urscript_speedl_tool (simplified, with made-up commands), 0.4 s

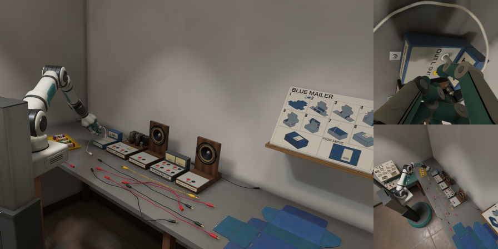R -549 688 1827, 47 83 30, 82 -54 20, 24, tips 0 22 112, 16 -5 146, -16 -16 86, -10 13 147, -16 -5 147. Base. Camera 787, 3 30 95, 100 -9 0

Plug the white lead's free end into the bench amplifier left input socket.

speedl(in_tool([-0.039, -0.034, -0.047, 0.20, -0.08, -0.71]), a=5)
rq_move(210)
set_thumb([0.000, 0.000, 0.000])
set_index([0.000, 0.000, 0.000])
set_middle([0.000, 0.000, 0.000])
set_ring([0.000, 0.000, 0.000])
set_little([0.000, 0.000, 0.000])
set_base([0.000, 0.000, 0.000])
